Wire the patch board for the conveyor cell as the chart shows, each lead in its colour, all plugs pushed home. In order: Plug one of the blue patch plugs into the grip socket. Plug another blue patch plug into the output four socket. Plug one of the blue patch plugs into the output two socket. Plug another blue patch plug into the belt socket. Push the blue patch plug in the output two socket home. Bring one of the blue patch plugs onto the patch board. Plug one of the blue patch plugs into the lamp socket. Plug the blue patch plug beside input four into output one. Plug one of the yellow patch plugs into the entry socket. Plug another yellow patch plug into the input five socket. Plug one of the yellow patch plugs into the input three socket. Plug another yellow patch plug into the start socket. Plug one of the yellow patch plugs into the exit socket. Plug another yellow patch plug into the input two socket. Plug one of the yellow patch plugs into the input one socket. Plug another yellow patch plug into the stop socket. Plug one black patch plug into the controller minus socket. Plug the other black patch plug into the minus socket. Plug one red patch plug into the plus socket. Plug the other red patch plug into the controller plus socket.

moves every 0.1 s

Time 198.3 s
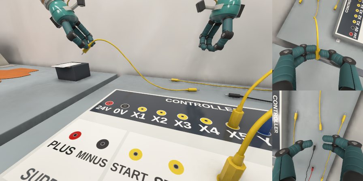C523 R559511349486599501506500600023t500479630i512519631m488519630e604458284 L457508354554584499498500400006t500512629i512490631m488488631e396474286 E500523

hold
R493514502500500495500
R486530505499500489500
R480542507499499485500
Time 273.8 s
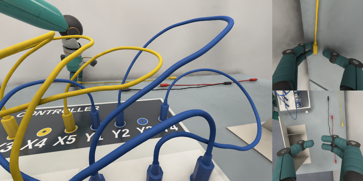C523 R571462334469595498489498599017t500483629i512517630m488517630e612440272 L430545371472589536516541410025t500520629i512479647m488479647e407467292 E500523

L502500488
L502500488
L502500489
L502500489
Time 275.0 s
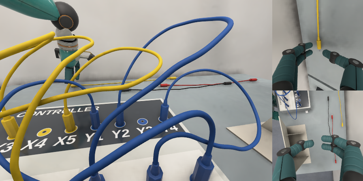C523 R571462334469595498489498599017t500483629i512517630m488517630e612440272 L431539364473589535516541410025t500520629i512479647m488479647e401461289 E500523

L500500500
hold
L500501501499500500500t500511505i500486497m500486497
L503503503493500499500t500509500i500489484m500489484
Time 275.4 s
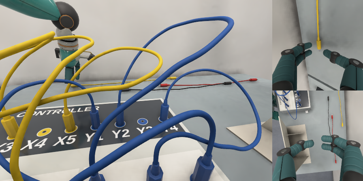C523 R571462334469595498489498599017t500483629i512517630m488517630e612440272 L431539364473590533516539409034t500525632i512474645m488474645e402461290 E500523

L507506505486499498500
L509509506483500497500i500499488m500499488
L509509505484500497500i500506496m500506496
L505505503490500498500i500506499m500509499
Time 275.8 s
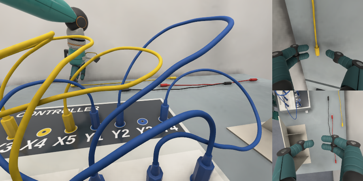C523 R571462334469595498489498599017t500483629i512517630m488517630e612440272 L435543366477597511518516403038t500528629i512473631m488473631e413467295 E500523

L502501501t500505506m500506499
Lt500512511i500505500m500505500
Li500505500m500504500
Lt500502503i500501500m500502500
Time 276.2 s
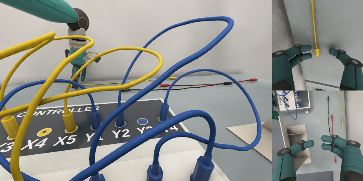C523 R571462334469595498489498599017t500483629i512517630m488517630e612440272 L435543366477597510518515403043t500539639i512478631m488479631e415468295 E500523

Lt500486490i500505497m500506497
Lt500491490i500502500m500501500
Lt500488492
Lt500495497
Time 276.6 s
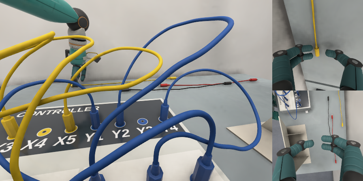C523 R571462334469595498489498599017t500483629i512517630m488517630e612440272 L435543366477597511518515403028t500526629i512480630m488481630e415468295 E500523

Lt500495500
Lt500496500
L499502501500497500500t500496498i500504498m500504498
L497506503500490500500t500499500i500501500m500501500
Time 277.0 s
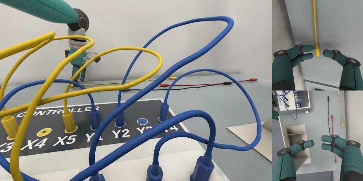C523 R571462334469595498489498599017t500483629i512517630m488517630e612440272 L435543366477597510522515404022t500521628i512482630m488482630e415468295 E500523

L494509504500488500500t500499500i500499500m500499500
L492510502500493500500i500498501
L492508499
L495504499
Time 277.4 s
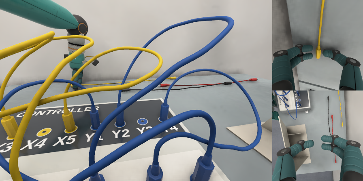C523 R571462334469595498489498599017t500483629i512517630m488517630e612440272 L432547367476597508531515406023t500521629i512481631m488481630e417471296 E500523

hold
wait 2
L499502500
L497503499
L500500500t500500501
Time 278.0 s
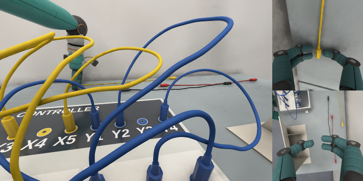C523 R571462334469595498489498599017t500483629i512517630m488517630e612440272 L431547367476597508530515406022t500520628i512481631m488481630e416472296 E500523

hold
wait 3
Lt500501501
Rt500498500i500502500m500502500 Lt500499501i500502500m500501500
Rt500497500i500503500m500503500 L501501501500499501500t500495500i500505500m500505500
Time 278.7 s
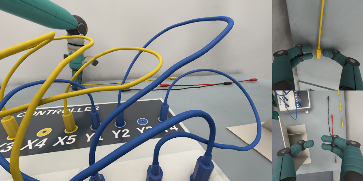C523 R571462334469595498489498599018t500482629i512517630m488517630e612440272 L432547367476597508531515406022t500520629i512481631m488481630e416472296 E500523

L502501501
L502501501t500496500i500505500m500505500
L501500501t500497500i500505500m500505500
Li500505500m500505500
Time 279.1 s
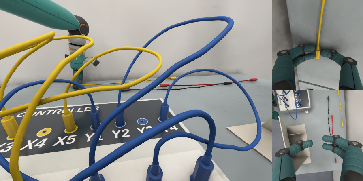C523 R571462334469595498489498599023t500480629i512520630m488520630e612440272 L432547367475597507531515406012t500515629i512487631m488486630e418472296 E500523

Lt500497500i500505500m500505500
Lt500501500i500501500m500501500
Lt500493495i500506496m500505496
Lt500486490i500511493m500511493
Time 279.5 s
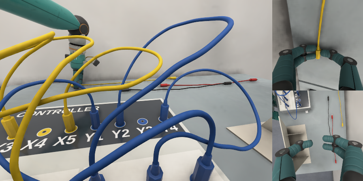C523 R571462334469595498489498599023t500480629i512520630m488520630e612440272 L432547367475597507531515406008t500514629i512489631m488489630e418472296 E500523

Lt500483488i500514491m500514492
Lm500514492
Lt500482488i500515491m500516491
L500495501
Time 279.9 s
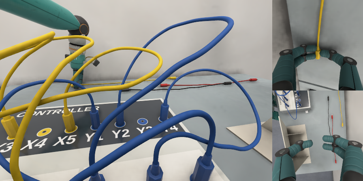C523 R571462334469595498489498599023t500480629i512520630m488520630e612440272 L432547367475597507531515406007t500513629i512490630m488489630e418472296 E500523

L500488501
L502480499500498498500
L506473496501496495500
R500508503500500499500 L511466492502493490500
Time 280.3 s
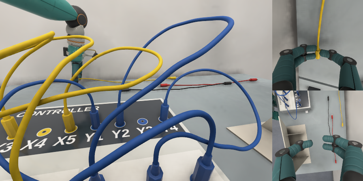C523 R571462334469595498489498599023t500480629i512520630m488520630e612440272 L434539366478597507535515407007t500513629i512490631m488489631e415467295 E500523

R499520508500500498500 L516462488503489485500
R498532512501500497500 L519461486504489483500e470478486
R498538515501501496500 L520462484505493482500e468480483
R498540516501501496500 L524467482505498481500e470487483
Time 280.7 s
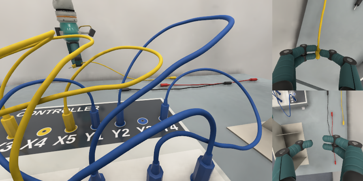C523 R571475338473596499490498599023t500480629i512520630m488520630e612444274 L442522360501599513550510414007t500513629i512490631m488489631e402458289 E500523

R498540516501500496500 L528474480505504481500e473493483
R498542516501500496500 L530481478504510482500
R498541517501501496500 L531484477504514483500
R498542516501501496500 L530488478503517483500
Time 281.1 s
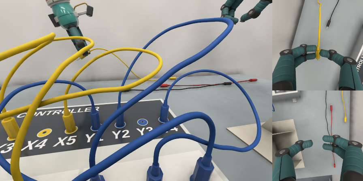C523 R570494346479598500490498599023t500480629i512520630m488520630e610451278 L456513351530594517540504409007t500513629i512490631m488489631e391457282 E500523

R498541516502500496500 L527489481502519484500
R498536514502500496500 L523491484501518487500
R498530512501501496500e492509509 L519493487500515490500
R499519508e494504506 L512495492500510493500
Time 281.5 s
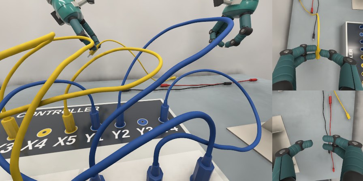C523 R569510352485599502490497599023t500480629i512520630m488520630e606457282 L467508343551585508515501401007t500513629i512490631m488489631e389461281 E500523

R500507503 L504498497
hold
hold
hold
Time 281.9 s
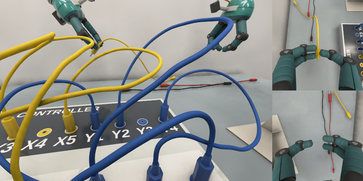C523 R569511353486599502490496599023t500480629i512520630m488520630e606457283 L469508342554584507512500401007t500513629i512490631m488489631e389462281 E500523

hold
B500500501
R500500500 B499502508
B498506520
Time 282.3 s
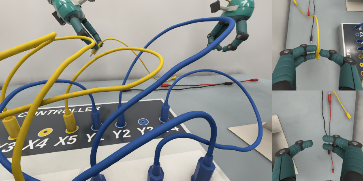C523 R570511353485599502490496599023t500480629i512520630m488520630e606457283 L469508342554584507512500401007t500513629i512490631m488489631e388462281 E500523

B498511535
B497515548
B495518558
B494520566
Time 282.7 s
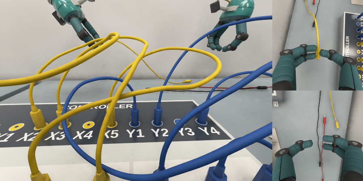C523 R569512353485599502490497599023t500480629i512520630m488520630e606457282 L468508343554584507512500401007t500513629i512490631m488489631e389462280 E500523

B494521570
B494521571
B494521568
B494519563
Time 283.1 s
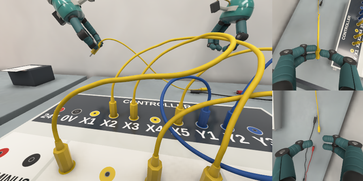C523 R569511353486599502490497599023t500480629i512520630m488520630e606457283 L468508343554584507512500401007t500513629i512490631m488489631e389462281 E500523

B495516554
B497513544
B498509531
B499505516
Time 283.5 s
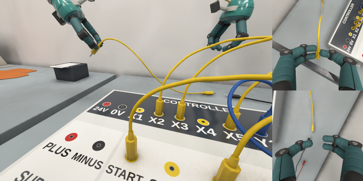C523 R570511353486599502490497599023t500480629i512520630m488520630e606457283 L469508343554584507512500401007t500513629i512490631m488489631e389462281 E500523

hold
hold
hold
hold
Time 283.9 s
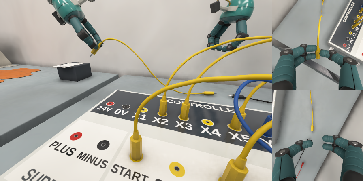C523 R569511353486599502491496599023t500480629i512520630m488520630e606457283 L469508342554584507512500401007t500513629i512490631m488489631e388462281 E500523

hold
hold
hold
R494514497500502495500
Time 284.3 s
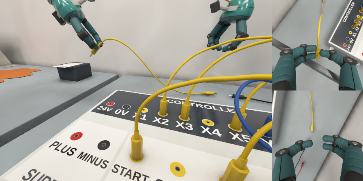C523 R569511353486599502490496599023t500480629i512520630m488520630e606457283 L468508343554584507512500401007t500513629i512490631m488489631e389462281 E500523

R487530493500504489500 Lt500483489i500515490m500517489
R482541491499505485500
R481546490499506484500
R482548490499506485500
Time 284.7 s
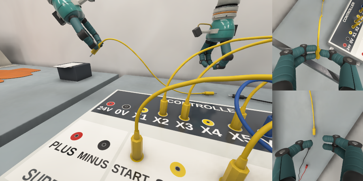C523 R563528349506600501497499600023t500480629i512520630m488520630e601462287 L468508343554584507512500401007t500513629i512490631m488489631e389462281 E500523

R485545491499505487500e477515515
R490536494499503491500
R495525498500502495500
R498514499
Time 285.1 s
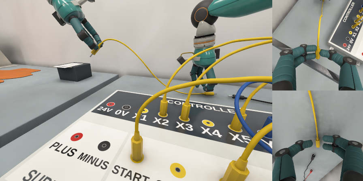C523 R559545346521598499503500600023t500480629i512520630m488520630e593469291 L468508343554584507512500401007t500513629i512490631m488489631e389462281 E500523

R499504500500500500500
R500500500
hold
R501500500
R506504499
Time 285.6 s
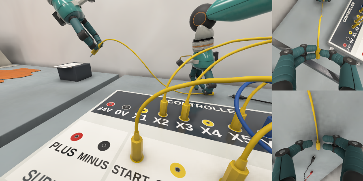C523 R559546346521598499503500600023t500480629i512520630m488520630e593469291 L468508342554584507512500401007t500513629i512490631m488489631e389462281 E500523

R511508499
R513510499500501500500
R511509499
R506505499
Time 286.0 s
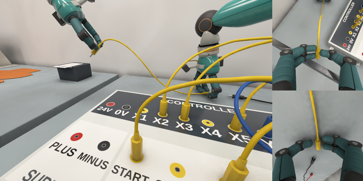C523 R564550345521598499504500600023t500480629i512519630m488520630e596471290 L468508342554584507512500401007t500513629i512490631m488489631e389462281 E500523

hold
R501501500i500500501
hold
R500501500t500505500i500497501m500496500
R498500500i500496501m500495500
R497499500
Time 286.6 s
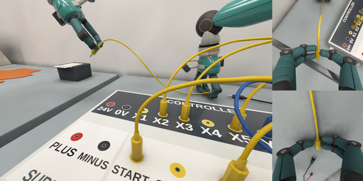C523 R564550345521598499504500600017t500483629i512517630m488517630e596471290 L468508342554584507512500401007t500513629i512490631m488489631e389462281 E500523

R497499500t500503500i500496501m500495500
Rt500503500i500496500m500495500
Ri500495500m500495500
Rt500503500i500495500m500495500
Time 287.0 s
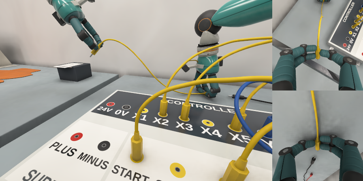C523 R563549345521598499504500600009t500486630i512512630m488512631e596471290 L468508342554584507512500401007t500513629i512490631m488489631e389462281 E500523

Rt500498500i500495500m500501500
Ri500495500
Rt500507496i500496497m500494497
Rt500515491i500492494m500488494
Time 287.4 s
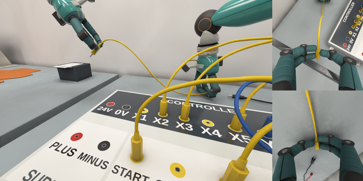C523 R563549345521598499504500600008t500485629i512508630m488512630e596471290 L468508342554584507512500401007t500513629i512490631m488489631e389462281 E500523

Rt500520487i500488492m500484491
R500499500i500487491m500483490
R500493500i500487492 L498500504500498499500
R499486500t500519486i500486491m500482490 L496501507500496499500
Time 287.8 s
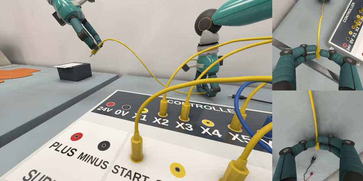C523 R563548345521598499504500600005t500487630i512508630m488512631e596471290 L468508343554584507513500401007t500513629i512490631m488489631e389462281 E500523

R496477500 L495501508500495499500
R494470500e499482500 L495500509500495499500
R491465501500503502500 L494500510501495498500
R487464503500506505500 L494500510501494498500
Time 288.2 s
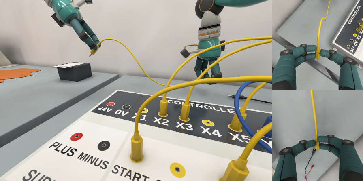C523 R560535346519598499505500600005t500487630i512508630m488512631e596464290 L466508347555583512521500402007t500513629i512490631m488489631e388463280 E500523

R484469506501512509500 L493501511500494499500
R482474508502517512500 L493500512501493498500
R481477509503520514500 L494501513501493498500
R480478510505521515500 L493501513501493498500
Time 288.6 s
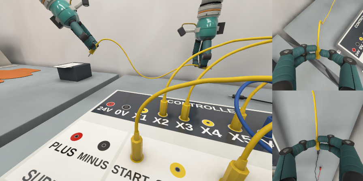C523 R552523349502600500529500596005t500487630i512508630m488512631e596461290 L463508353556581518531500405007t500513629i512490631m488489631e388464280 E500523

R480478510506521515500 L493501513501493498500
R479478509507520515500 L492501513501492498500
R477477510509519515500e510493493 L493500513501492498500
R477476510511519515500 L493500513500493498500
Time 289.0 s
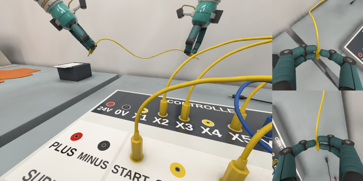C523 R542513354481597514557500582005t500487630i512508630m488512631e599459288 L460509359556579526541500409007t500513629i512490631m488489631e387465280 E500523

R475475511513518515500 L493500513501493498500
R474474511514517515500 L493501513501493499500
R472472512515514515500 L492502512501493499500
R471471513517512515500 L493500513501493498500
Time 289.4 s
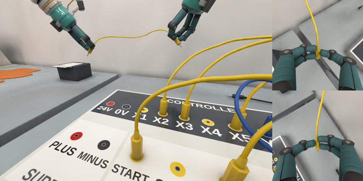C523 R530501359467586540576499565005t500487630i512508630m488512631e603456285 L456509365555577532551500414007t500513629i512490631m488489631e387465280 E500523

R469471513518509515500 L493500513501493498500
R468470514519506515500 L494501512501493498500e501498501
R467468515521503515500 L493501512502493499500
R466467515521499515500e494507505 L494500511502494499500
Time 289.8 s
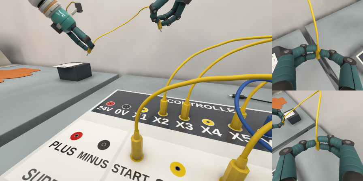C523 R515486366455561565582500557005t500487630i512507630m488511631e602458286 L453509370553575540560500420006t500513629i512490631m488489631e388465280 E500523

R466468515521496515500e492512507 L495501509501495499500
R468470515520495515500e491519508 L495501509501495499500
R474476513517494513500 L495501509501495499500
R480480511513495510500 L496499508501495499500
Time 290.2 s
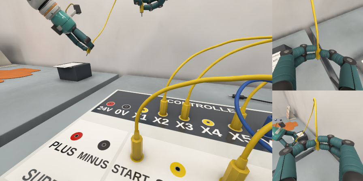C523 R501472373440529574578500563005t500487630i512507630m488511631e598464289 L451509375551574545566500425006t500513629i512490631m488489631e388465280 E500523

R489490506507497506500 L498500504
hold
L500500500
R500500500501500500500
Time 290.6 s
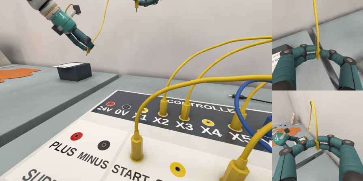C523 R498470374436521574576500565005t500487630i512508630m488511631e596467290 L450509376550573546568500426006t500513629i512490631m488489631e388465281 E500523

hold
hold
hold
B499501498
B497503495
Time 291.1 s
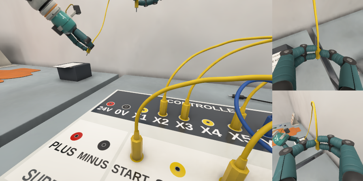C523 R498470374436521574576500565005t500487630i512508630m488511631e596468290 L450509376550573546568500426006t500513629i512490631m488489631e388465281 E500523

B495506492
B493510488
B490513485
B488515481
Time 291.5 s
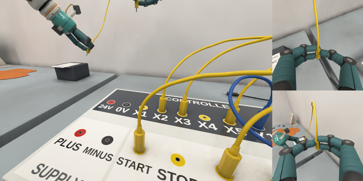C523 R498470374436521574576500565005t500487630i512508630m488511631e596468290 L450509376550573546568500426006t500513629i512490631m488489631e388465281 E500523

B486517477
B484520474
B482523471
B481525468
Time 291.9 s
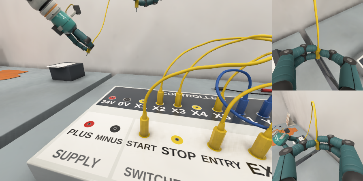C523 R498470374436521574576500565005t500487630i512508630m488511631e596468290 L450509376550573546568500426006t500513629i512490631m488489631e388465281 E500523

B479528466
B477530463
B476531460
B475533458
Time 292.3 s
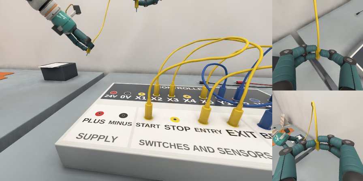C523 R498469374436521574576500565005t500487630i512508630m488511631e596468290 L450509376550573546568500426007t500513629i512490631m488489631e388465281 E500523

B474535456
B473537454
B472538453
B471538452
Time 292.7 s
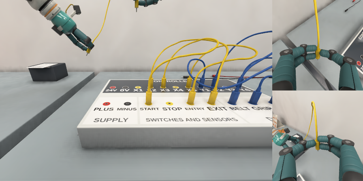C523 R498469374436521574576500565005t500487630i512508630m488511631e596468290 L450509376550573546568500426007t500513629i512490631m488489631e388465281 E500523

B471539451
B470540450
B470540450
B470540450
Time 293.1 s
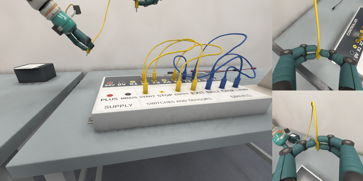C523 R498469374436521574576500565005t500487630i512508630m488511631e596468290 L450509376550573546568500426007t500513629i512490631m488489631e388465281 E500523

B471540450
B471540450
B471539451
B471538452
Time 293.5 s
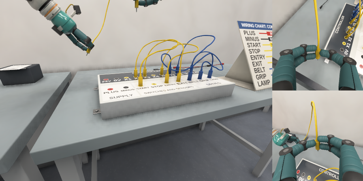C523 R498470374436521574576500565005t500487630i512508630m488511631e596468290 L450509376550573546568500426007t500513629i512490631m488489631e388465281 E500523

B472537454
B473536455
B474534456
B475533458
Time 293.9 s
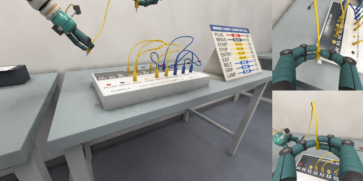C523 R498469374436521574576500565005t500487630i512508630m488511631e596468290 L450509376550573546568500426007t500513629i512490631m488489631e388465281 E500523

B476531461
B478529464
B480527466
B481525469
